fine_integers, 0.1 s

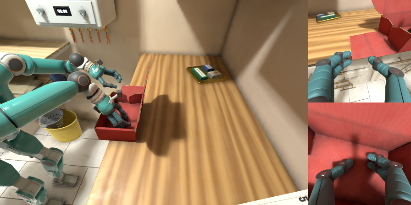R 689 85 22, 57 7 -82, 32 -94 14, 33, tips 0 -24 144, 12 26 147, -12 27 146. L 563 337 34, 88 -7 -47, -14 -98 -11, 40, tips 0 29 146, 12 -28 147, -12 -28 147. Base. Camera 862 -304 492, -10 74 -66, 99 14 1
68906,8549,2181,29116,5515,9276,3321,0,-2408,14377,1152,2580,14661,-1151,2667,14640,56279,33707,3380,-26645,2749,-16035,3968,0,2886,14565,1151,-2805,14671,-1151,-2778,14665,0,0,0

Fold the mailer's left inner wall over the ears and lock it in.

68961,8202,877,29020,5568,9007,3766,0,-2908,14677,1151,2550,14634,-1152,2633,14604,55381,35057,-15,-25681,1204,-15332,3965,0,2890,14562,1152,-2808,14665,-1152,-2782,14660,4,-7,-4
